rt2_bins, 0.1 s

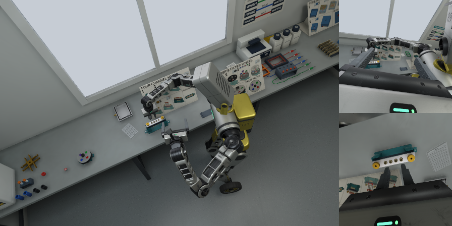R 516 -232 156, 1 0 -100, 96 26 0, 31. L 345 98 559, -5 -97 -25, -100 5 3, 110. Base. Camera 307 735 1629, 4 -55 -83, -98 15 -15

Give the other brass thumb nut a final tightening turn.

0 117 125 123 128 128 142 184 128 128 128 128 128 128 0 128 128 128
